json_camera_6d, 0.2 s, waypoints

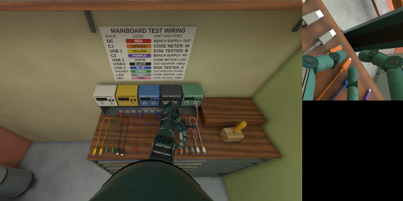R 176 281 747, 1 100 -7, -86 -3 -50, 25, tips 0 -21 152, 18 10 152, -18 10 153. Base. Head 0 50. Camera 807, 0 -64 -77
{"arm": {"position": [0.176, 0.281, 0.747], "rotation": [0.505, -0.061, -0.861, -0.863, -0.027, -0.504], "gripper": 0.025, "thumb": [0.000, -0.021, 0.152], "index": [0.018, 0.010, 0.152], "middle": [-0.018, 0.010, 0.153]}, "base": [0.000, 0.000, 0.000], "head": [0.001, 0.873]}

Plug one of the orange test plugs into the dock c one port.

{"arm": {"position": [0.169, 0.283, 0.750], "rotation": [0.505, -0.061, -0.861, -0.863, -0.028, -0.504], "gripper": 0.025, "thumb": [0.000, -0.021, 0.152], "index": [0.017, 0.010, 0.152], "middle": [-0.018, 0.010, 0.152]}, "base": [0.000, 0.000, 0.000], "head": [0.000, 0.871]}
